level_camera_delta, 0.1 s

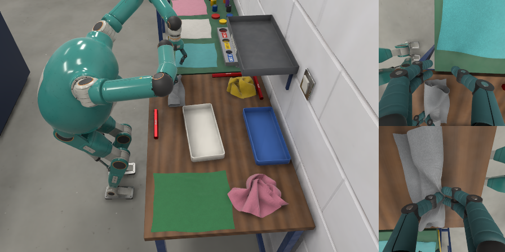R -117 1003 1199, 0 100 0, -100 0 -7, 0, tips 0 -6 144, 12 7 145, -12 6 145. L -83 988 1393, 0 100 0, 100 0 6, 36, tips 0 27 146, 12 -26 147, -12 -26 147. Base. Camera 1045, -1 74 68, 100 1 0

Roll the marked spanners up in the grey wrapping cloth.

R487498499500500500500t500502499i500499499m500497499 L499499500500500500499t500499500i500500500m500500500
